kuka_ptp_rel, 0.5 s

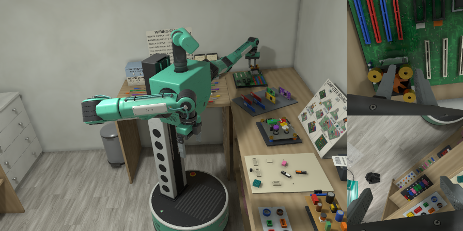R joints 14 115 4 119 121 -94 28, 383 -453 359, 0 0 -100, 0 100 0, 110. L joints -32 67 83 41 39 -103 27, 76 984 102, -1 0 -100, -97 -22 1, 30. Torso joints 601. Base. Camera 932 -1243 1085, -53 68 -51, 82 56 -11

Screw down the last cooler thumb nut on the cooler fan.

L: PTP_REL {A1 10.53, A2 -0.33, A3 1.84, A4 -0.13, A5 -12.24, A6 -2.60, A7 59.83}
